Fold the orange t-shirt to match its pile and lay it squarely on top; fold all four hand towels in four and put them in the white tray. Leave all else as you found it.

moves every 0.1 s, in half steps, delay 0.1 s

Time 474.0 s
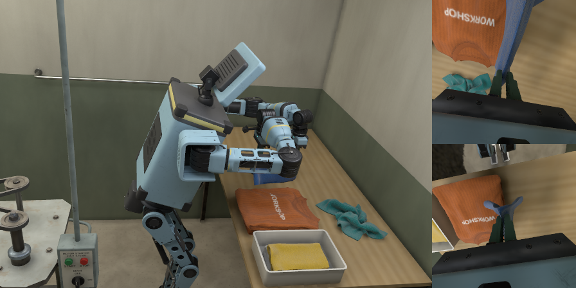C528 R581737657500600500481500598004e596696581 L624737666500600500482500598010e573700717

B501460501
B501460501
B501459501
B500459501
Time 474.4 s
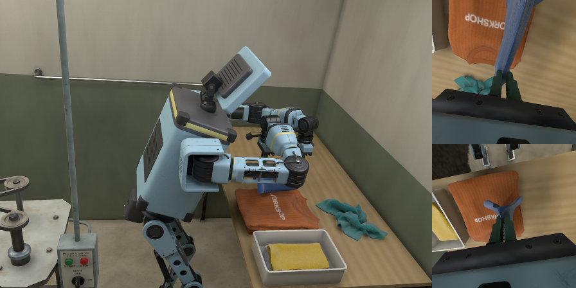C528 R584737640500600500481500598004e599696564 L627737649500600500481500598010e576700700

B500460502
B501461502
B501461501
B501462501
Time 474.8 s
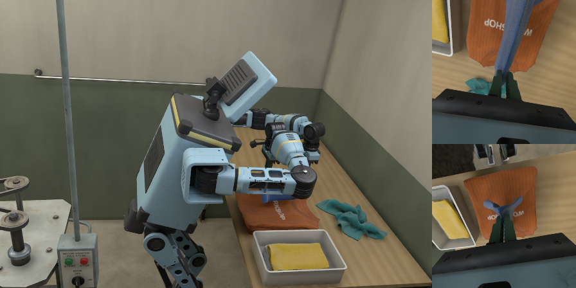C528 R587737624500600500480500598004e603696547 L630737632500600500481500598010e579700684

B500463501
B500464501
B500465501
B501467501
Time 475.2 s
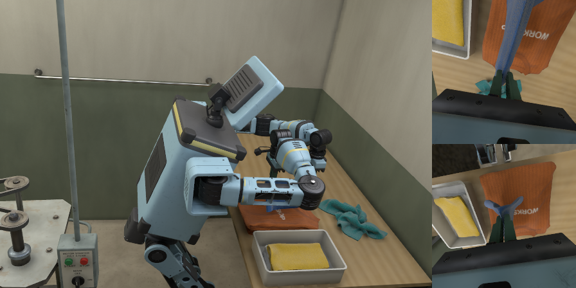C528 R590737608500600500480500598004e606696532 L633737617500600500481500598010e582700669

B501468501
B501469501
B500471501
B500473500
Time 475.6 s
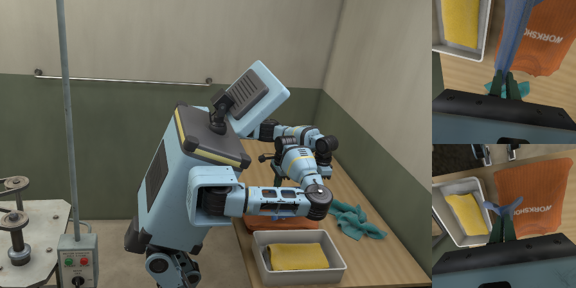C528 R593737595500600500480500598004e609696519 L636737604500600500480500598010e584700656

B500474500
B500476501
R500500500 B500479501
B501481500
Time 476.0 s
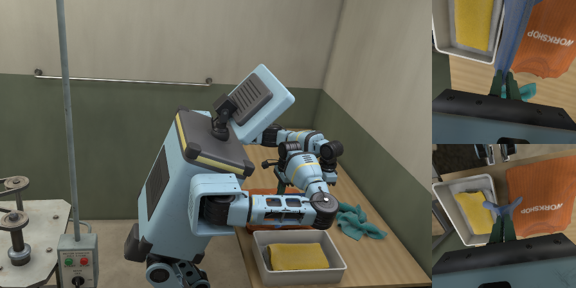C528 R595737584500600500479500598004e611696509 L638737593500600500480500598010e586700646

B501483500
B500485501
B500487501
B500489500
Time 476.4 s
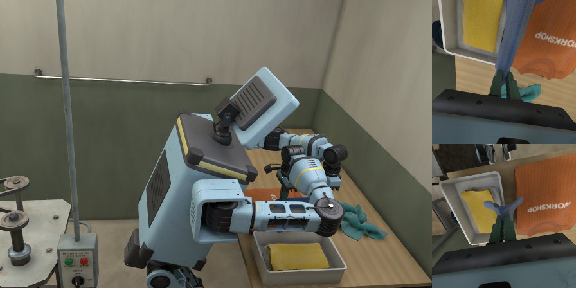C528 R597737577500600500479500598004e612696503 L639737587500600500480500598010e587700639

B500492500
B500495500
B500497500
hold
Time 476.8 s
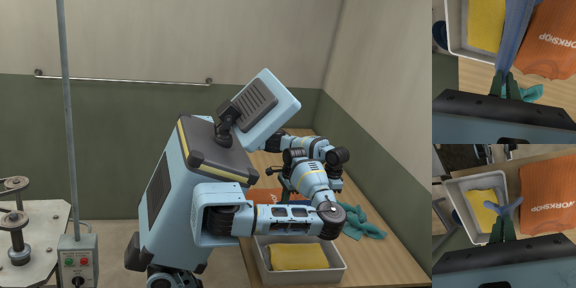C528 R597737574500600500479500598004e613696500 L640737584500600500480500598010e588700637

hold
R500500500 L500500500
hold
hold
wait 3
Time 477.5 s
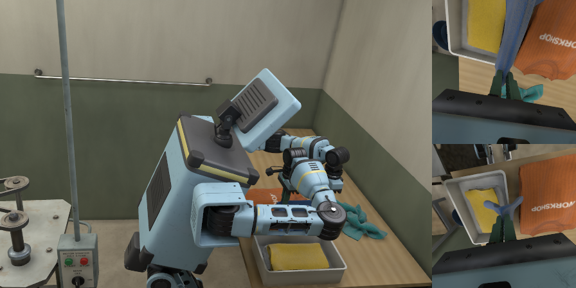C528 R597737574500600500479500598004e613696500 L640737583500600500480500598010e588700637

R498500490497500500500e500490494 L498500490497500500500
R498500479493500499500e500478489 L498500479493500499500
R497500469490500499500e500472483 L497498466490502499500
R495500462489502497500e498472482 L496498458489502497500
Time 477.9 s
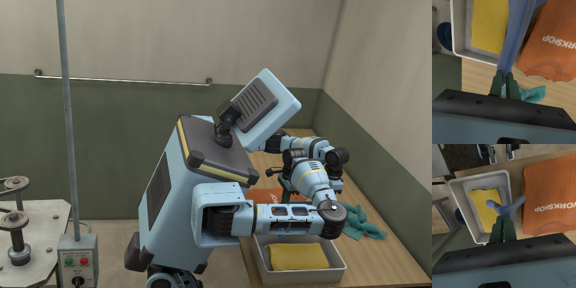C528 R597737570500600496479504598004e612692498 L639737579500600495481505598010e588701635

R493500452486502497500e497466480 L496500449486500497500
R495500445483502497500e495458476 L496500443484500496500
R498502442480500498500e494456477 L496502441482502496500
R499500441480500498500e493456476 L499498441482502496500
